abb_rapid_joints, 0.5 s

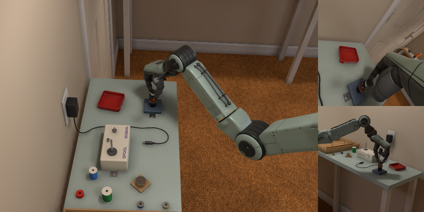R joints 17 33 85 -7 -82 9, 745 -214 93, 0 0 -100, 88 -47 0, 8, tips 18 37 148, 21 76 150, 8 53 76, -14 50 68. Torso joints 597. Camera 303 714 1051, 29 -64 -71, -89 -45 5
MoveAbsJ [17.4,33.5,84.9,-6.6,-82.0,9.4], vmax, fine, tool0;
g_MoveTo 7.8;
Set_thumb [18.2,37.5,148.2];
Set_index [20.7,75.8,149.6];
Set_middle [8.4,53.0,76.4];
Set_ring [-13.6,50.4,68.1];
Set_torso [597.1];

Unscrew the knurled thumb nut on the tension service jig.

MoveAbsJ [25.6,38.5,75.6,22.9,-84.3,-36.0], vmax, fine, tool0;
g_MoveTo 0.0;
Set_thumb [21.6,58.8,141.6];
Set_index [24.0,54.9,142.5];
Set_middle [8.3,53.0,76.2];
Set_ring [-13.6,52.3,67.3];
